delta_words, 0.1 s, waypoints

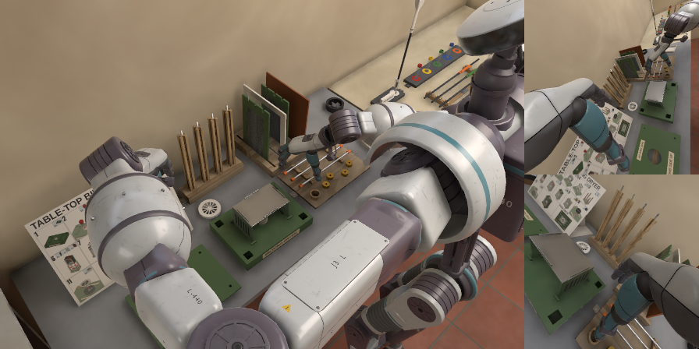R 124 1113 995, -1 100 -1, -90 0 44, 110, tips 21 -7 154, 30 123 155, 6 123 154. L -240 814 654, 0 100 0, -6 0 -100, 119, tips 22 14 152, 30 -130 154, 6 -130 154. Base. Camera 1241, 0 75 66, 100 0 0

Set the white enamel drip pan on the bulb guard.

R right 90 down 20 away 80 ccw 16 open 1t500499499m500500500 L right 0 tipaway 0 B500500500
